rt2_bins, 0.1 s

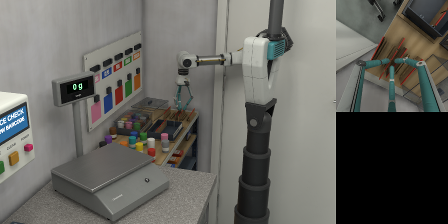R 591 -306 70, 3 2 -100, 94 34 3, 17, tips 0 -15 200, 13 8 199, -13 7 199. Base. Camera -602 1605 878, 52 -78 -35, -83 -56 0

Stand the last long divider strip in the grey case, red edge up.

0 128 128 128 128 128 128 229 128 128 128 128 128 128 128 128 128 128 128 128
